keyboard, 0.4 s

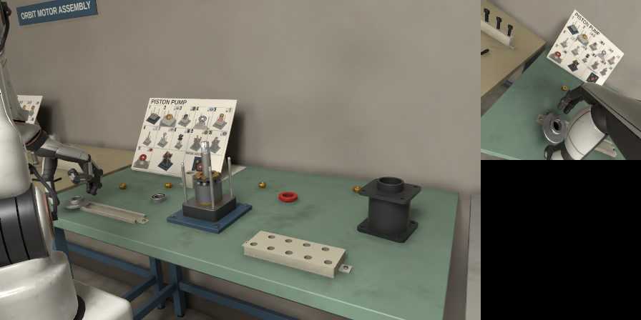R -524 389 1063, 1 100 0, 66 -1 75, 90, tips 21 11 177, 34 122 178, 9 122 178, -14 57 94, -30 56 84. Base. Camera 432, -2 28 96, 100 5 0

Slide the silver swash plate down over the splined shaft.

> f17 w2 x1
